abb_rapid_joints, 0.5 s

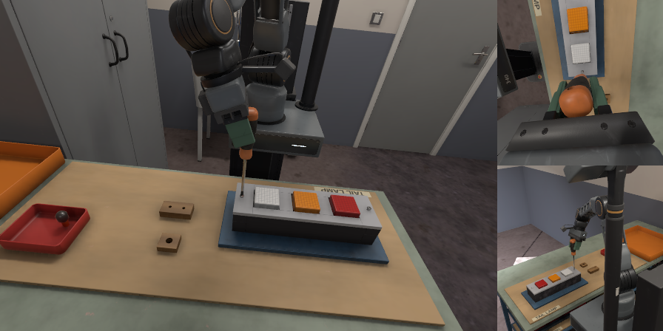R joints 16 16 104 22 68 -121, 471 -47 240, -2 37 -93, 100 8 2, 33. Torso joints 559. Base. Camera 880 -28 461, -81 0 -58, -7 99 8
MoveAbsJ [15.8,16.3,104.2,22.5,68.4,-120.8], vmax, fine, tool0;
g_MoveTo 32.6;
Set_torso [559.4];
Set_base [0.0,0.0,0.0];

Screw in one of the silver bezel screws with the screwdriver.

MoveAbsJ [13.6,4.3,120.4,24.9,43.3,-69.6], vmax, fine, tool0;
g_MoveTo 0.0;
